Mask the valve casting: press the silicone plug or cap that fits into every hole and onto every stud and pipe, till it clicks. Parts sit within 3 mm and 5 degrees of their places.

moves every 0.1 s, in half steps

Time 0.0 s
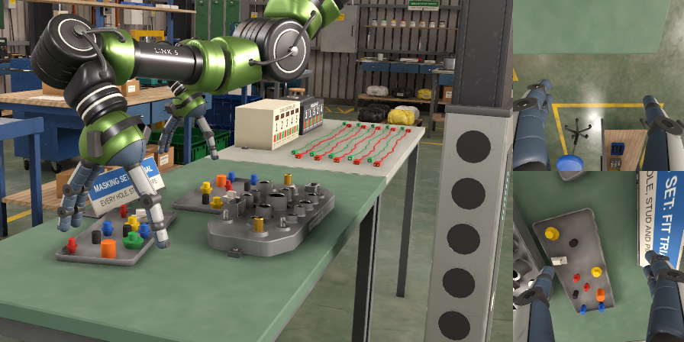C512 R459571642500600500410500543126t500425646i512574647m488574647e527490650 L456561451500600500590500457126t500575645i512426647m488426647e507503514

R504498501 L504498501
B497504499
B489515498
B480529496
B474537495
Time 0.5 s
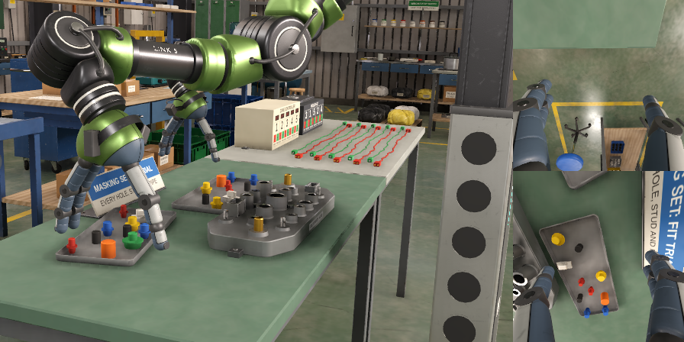C512 R461571636500600499410501544126t500425646i512574647m488574647e528490644 L456560445500600499590499457126t500575645i512426647m488426647e508503508

B474537495
B479530497
B489516499
L497490520
hold
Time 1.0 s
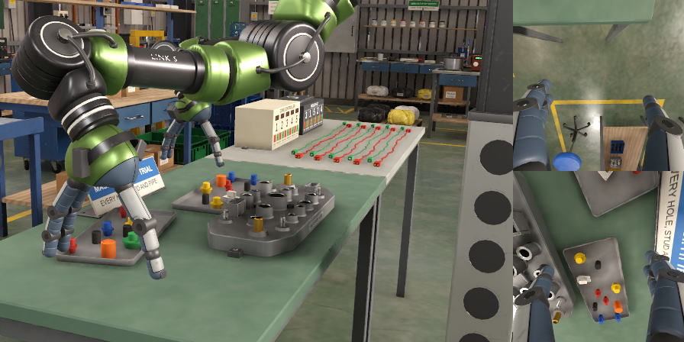C512 R464570621500600501410500544126t500425646i512574647m488574647e531490630 L458561430500600501590500456126t500575645i512426647m488426647e510503494

hold
hold
hold
hold
hold
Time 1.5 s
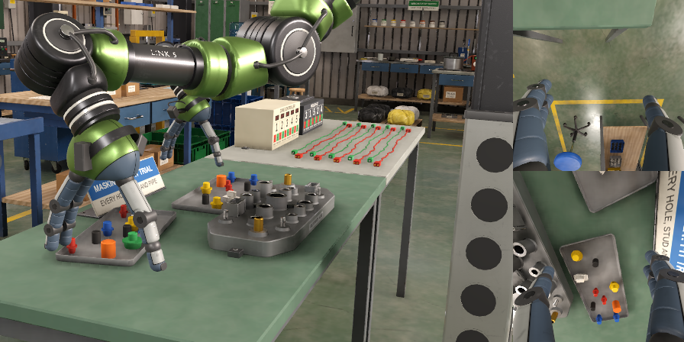C512 R464571623500600500410500544126t500425646i512574647m488574647e531490630 L457561432500600500590500456126t500575645i512426647m488426647e509503494

hold
hold
hold
hold
hold
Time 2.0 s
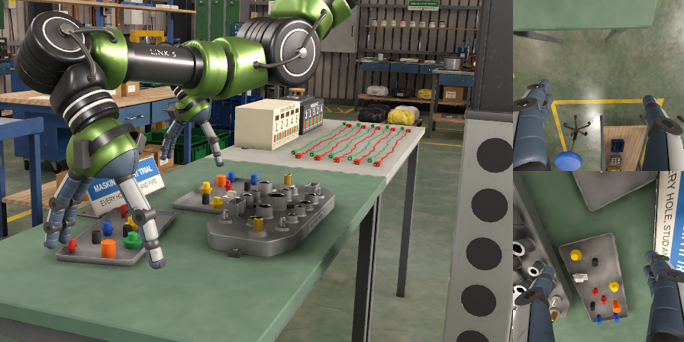C512 R464571624500600500410500544126t500425646i512574647m488574647e531490630 L457560433500600500590500456126t500575645i512426647m488426647e509503495

hold
R506498503502502502500t500502500i500498500m500498500 L495502503499496504500t500497500i500503500m500503500
R506500513502506502500t500511500i500489500m500489500 L484502514499494510500t500489500i500511500m500511500
R507504523502510502500t500512500i500488500m500488500 L470502526496488516500t500488500i500512500m500512500
R508504531501516504500t500511499i500489499m500489499 L456504536495484519500t500489500i500511500m500511500
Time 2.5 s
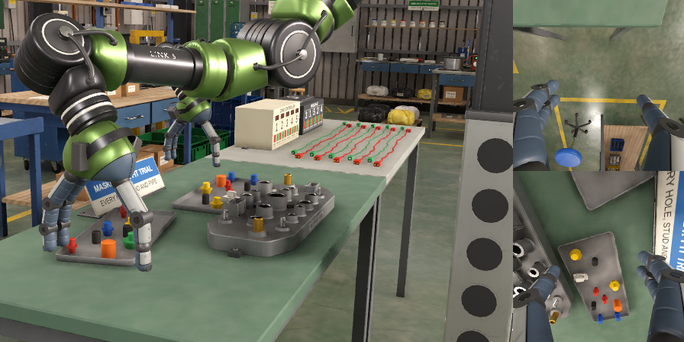C512 R464571625499600501412499547109t500436646i512562647m488562647e532491631 L454561434496600499591504459109t500564646i512437647m488437647e509503495

R509506538503522505500t500510499i500490499m500490499 L443508546495478523500t500489500i500511500m500511500
R512508544503526505500t500511500i500489500m500489500 L431510555494472529500t500489500i500511500m500511500
R515508549505528505500t500512500i500488500m500488500 L424510562495466532500t500489500i500511500m500511500
R517506551505530505500t500512500i500488500m500488500 L423510568497464534500t500489500i500511500m500511500
R520506554504532503500t500512500i500488500m500488500 L424506574499462532500t500489500i500511500m500511500
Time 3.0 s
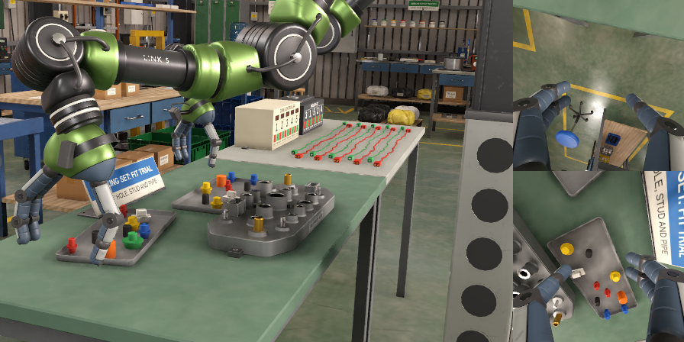C512 R466573634497600504421495561075t500453645i512545646m488545646e537496634 L440563445478597493595520477077t500548646i512454647m488454647e508505500

R522506554504532503500t500512500i500488500m500488500 L430506579500460530500t500489500i500511500m500511500
R523506552504532503500t500512500i500488500m500488500 L433504581502458529500t500489500i500512500m500512500
R525506550504532503500t500512500i500488500m500488500 L439504584504456527500t500488500i500512500m500512500
R525506548503532505500t500512500i500488500m500488500 L445502585506456525500t500488500i500512500m500512500
R529506549504532503500t500512500i500488500m500488500 L451504588509454522500t500495499i500504499m500504499
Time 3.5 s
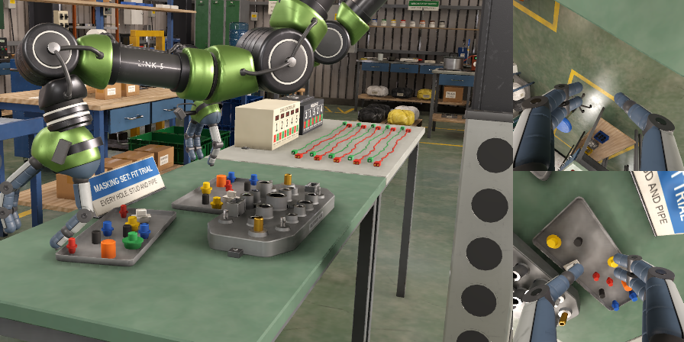C512 R470574643496600507436492576039t500471646i512528647m488528647e544501639 L427564460464592485593537504042t500530646i512471647m488471647e508507506

R530504547502532502500t500504499i500497499m500497499 L458504591511454520500t500483495i500514497m500514497
R532504545502532502500t500515495i500488497m500488497 L464504594514454516500t500495499i500504499m500504499
R534502545502532502500t500503500i500498500m500498500 L472504597514454514500t500486496i500511498m500511498
R536504544502532502500t500513496i500490498m500490498 L477506600517454511500t500505502i500498501m500498501
R536502542502534502500t500497502i500500501m500500501 L485508601517454507500
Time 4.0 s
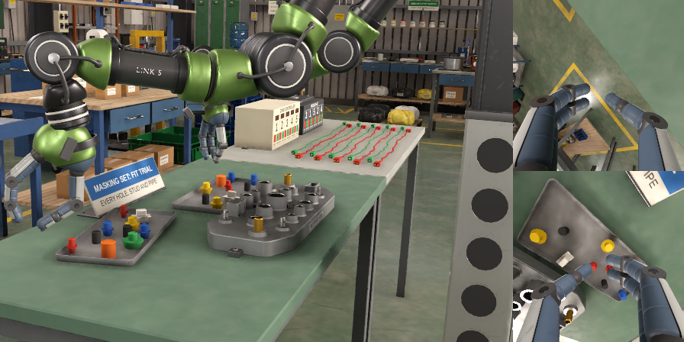C512 R475575652497600509454491588015t500485643i512517645m488517645e552506641 L420566478460590481583544535025t500521644i512479645m488479645e509509512

R537504540500534502500t500506499i500494499m500494499 L491510602519454505500
R539504538500534502500t500494503i500503502m500503502 L499510605520454501500
R541504536500532502500 L504512608521454497500
R541504534500532502500 L512514609521454493500
R541504534500532500500 L518516610522454489500
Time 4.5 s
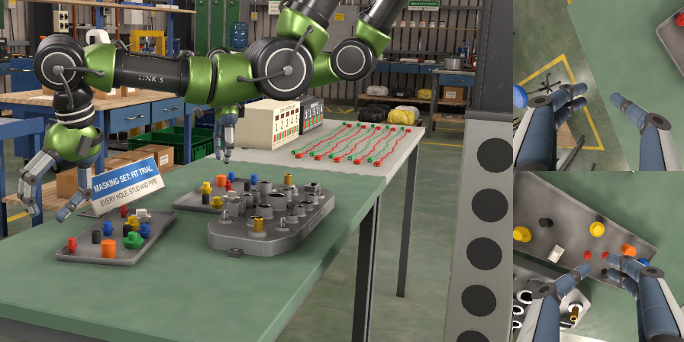C512 R482576659498600509474490596022t500480646i512519647m488519647e560511643 L419569498467592481568537563033t500526645i512476646m488476646e510511518

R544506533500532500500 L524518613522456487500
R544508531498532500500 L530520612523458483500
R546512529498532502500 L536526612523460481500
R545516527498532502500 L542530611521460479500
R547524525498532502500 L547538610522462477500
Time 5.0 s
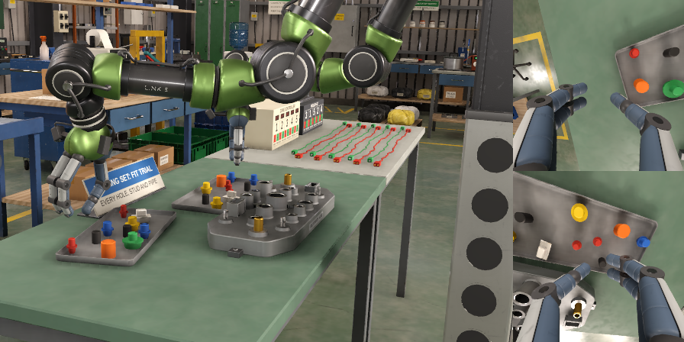C512 R490578665499600508495491600023t500479646i512519647m488519647e569515643 L425574519482598487550520584033t500526645i512476646m488476646e512512523

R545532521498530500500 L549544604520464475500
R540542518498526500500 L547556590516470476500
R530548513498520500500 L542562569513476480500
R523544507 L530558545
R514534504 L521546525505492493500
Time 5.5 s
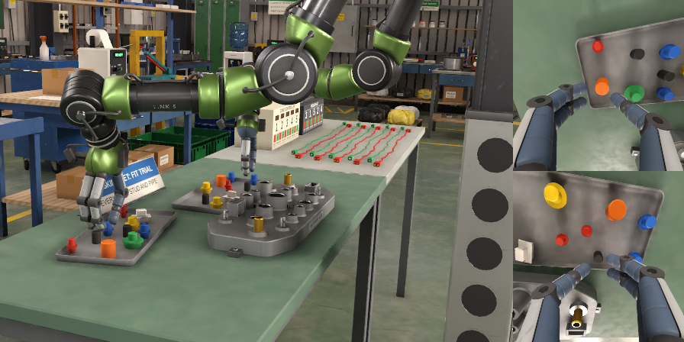C512 R496586667501600507510493599023t500479646i512519647m488519647e574517643 L433584534497600495537506593033t500526645i512476646m488476646e514513527

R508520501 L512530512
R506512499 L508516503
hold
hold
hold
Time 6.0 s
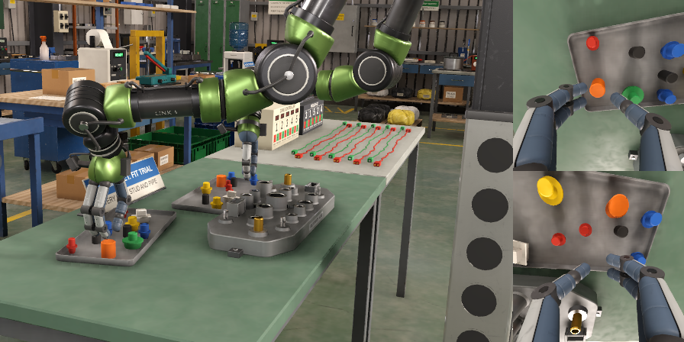C512 R497589667501600507510493599023t500479646i512519647m488519647e575517643 L434588535498600495536505593033t500526645i512476646m488476646e514513527

hold
hold
hold
R504498501 L504496501
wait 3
R497490508
R490484513500502500500
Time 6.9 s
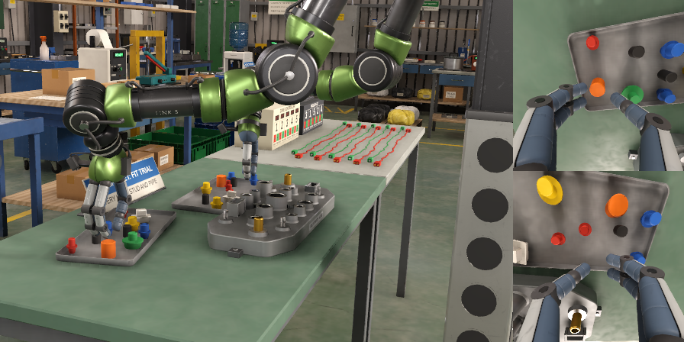C512 R497588668501600507510493599023t500479646i512519647m488519647e575517643 L434587535498600495536505593033t500526645i512476646m488476646e514513527

R485482520500510500500
R483486522500518500500
R482492524500528500500
R480496525500536500500
R480498525500542500500
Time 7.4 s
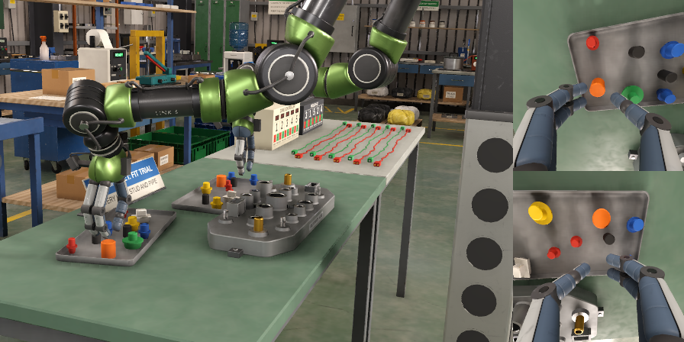C512 R493586672502600507525493597023t500479646i512519647m488519647e572516645 L434587535498600495536505593033t500526645i512476646m488476646e514513527

R480498525500546502500
R480502525500546502500
R482504524500544500500
R482506524500540500500
R485508520500536500500
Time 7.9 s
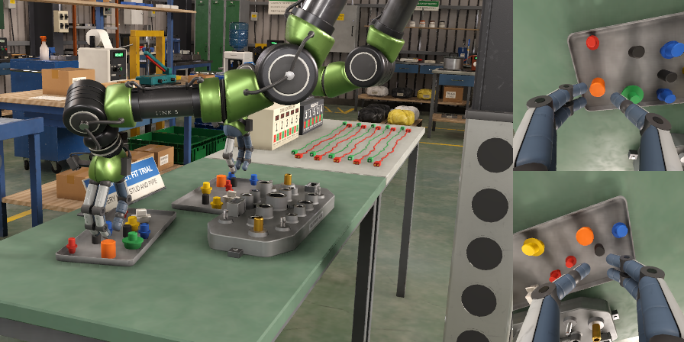C512 R489587677504600506551493586023t500479646i512519647m488519647e571515647 L434587535498600495536505593033t500526645i512476646m488476646e514513527

R487510518500526502500
R490514513
R495512509
R497508504502504500500
R502504502
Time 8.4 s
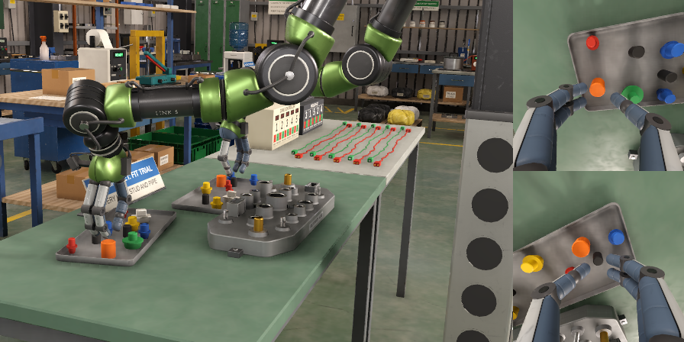C512 R487589679504600506559493580023t500479646i512519647m488519647e569514648 L434587535498600495536505593033t500526645i512476646m488476646e514513527

hold
R502500500500500500500
hold
hold
hold
R502510498500498500500 L502512500
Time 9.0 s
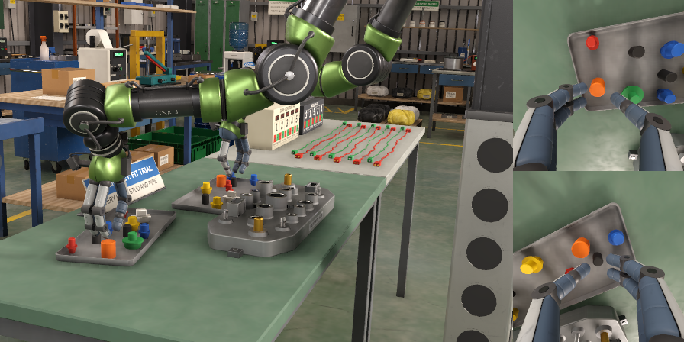C512 R487589679504600506559493580023t500479646i512519647m488519647e569514648 L434587535498600495536505593033t500526645i512476646m488476646e514513527

R500520498 L502524498
R500526498 L502532498
R500526500 L502532498
R502522500 L502526500
R502518500t500505500i500495500m500495500 L504518501t500496500i500503500m500503500
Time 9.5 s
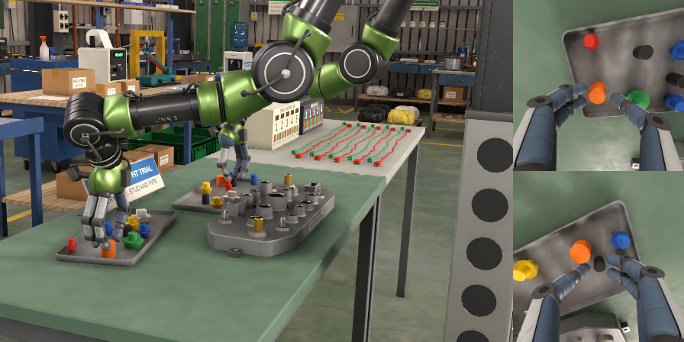C512 R487594679504600506558493581023t500479646i512519647m488519647e568513649 L434593535498600495536505593033t500526645i512476646m488476646e512512527

Ri500494500m500494500 L502512500t500488500i500511500m500511500
R502508500t500506500i500494500m500494500
Rt500506500i500494500m500494500 Lt500498500i500501500m500501500
Rt500505500i500494500m500494500 Lt500497498i500502499m500502499
Rt500501500i500494500m500499500 Lt500493497i500504498m500505498
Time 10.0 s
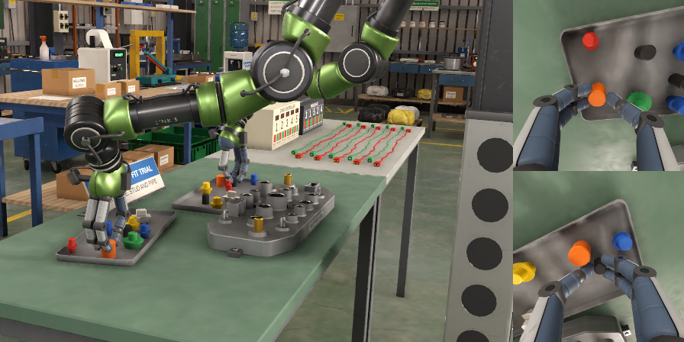C512 R487595679504600506559493581009t500486646i512512648m488513648e567513649 L434594535498600495536505593019t500518645i512482646m488482646e512512527

R502498498t500503499i500498499m500497499 L502498500t500493497i500505498m500506498
R502488498t500507497i500496497m500495497 L502486500t500493498i500506498m500507498
R505474497t500509496i500495497m500493497 L506472501
R516458490t500507497m500495498 L523460505500494500500
R530446476 L547452511500488500500
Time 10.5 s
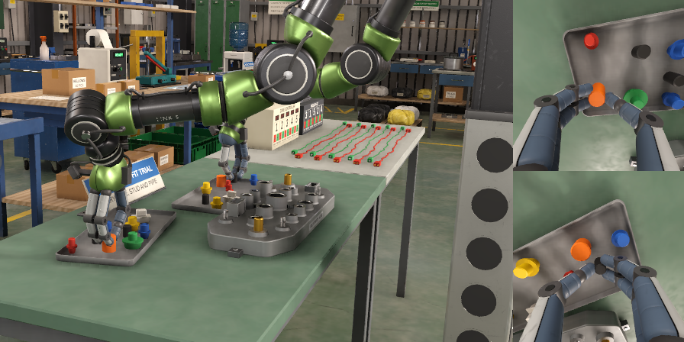C512 R487592678504600506558493581007t500488645i512511647m488512647e568514648 L435591535498600495535505594016t500516645i512484646m488483646e513513527

R551442457 L578450520500478500500
R572444438 L601450527500468500500
R588450424m500494498 L617454531500460500500
R595456415t500507497i500494498 L625458532500456500500
R600464412t500508496i500493497m500493497 L624464534500454500500
